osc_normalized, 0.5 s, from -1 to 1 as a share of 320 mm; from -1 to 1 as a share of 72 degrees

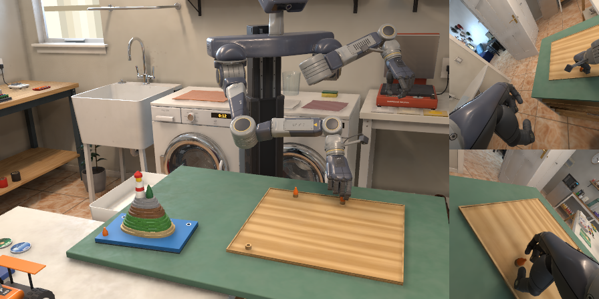R 585 15 28, -1 -1 -100, 97 -24 0, 17, tips 17 24 106, 17 69 107, 6 44 75, -10 40 66, -22 39 59. L 424 299 302, -1 -1 -100, -100 0 1, 22, tips 17 -21 107, 17 -72 108, 7 -44 74, -10 -40 66, -22 -39 59. Base. Camera 1742 -679 657, -91 24 -33, 26 96 -3

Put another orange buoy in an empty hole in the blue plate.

[0.001, -0.002, -0.040, 0.002, -0.001, -0.006, 0.67, 0.000, 0.008, 0.000, 0.000, -0.006, 0.000, 0.000, 0.000, 0.000, 0.000, 0.000, 0.000, 0.000, 0.000, 0.000, 0.000, 0.000, 0.000, 0.000, 0.000, 0.000, 0.53, 0.000, 0.000, 0.000, 0.000, 0.000, 0.000, 0.000, 0.000, 0.000, 0.000, 0.000, 0.000, 0.000, 0.000, 0.000, 0.000, 0.000, 0.000]
